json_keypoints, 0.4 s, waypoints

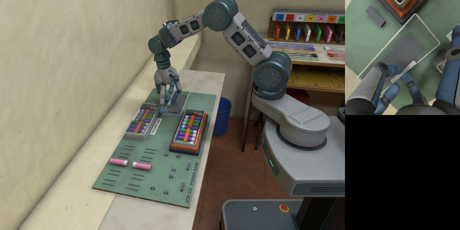R 510 -338 34, -14 3 -99, 96 -24 -14, 6, tips 0 -12 157, 126 0 136, 0 13 159, -20 0 125. Base. Camera 458 687 686, 4 -81 -59, -100 -2 -3
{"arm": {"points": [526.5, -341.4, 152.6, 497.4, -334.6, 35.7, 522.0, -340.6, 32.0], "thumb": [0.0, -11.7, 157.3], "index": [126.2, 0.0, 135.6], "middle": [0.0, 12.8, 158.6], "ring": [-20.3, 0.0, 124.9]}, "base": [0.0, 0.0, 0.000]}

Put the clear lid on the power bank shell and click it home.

{"arm": {"points": [526.2, -337.5, 171.8, 499.7, -331.4, 54.5, 518.9, -336.1, 51.6], "thumb": [0.0, -4.2, 153.0], "index": [126.1, 0.0, 135.9], "middle": [0.0, 2.3, 153.2], "ring": [-20.3, 0.0, 125.2]}}
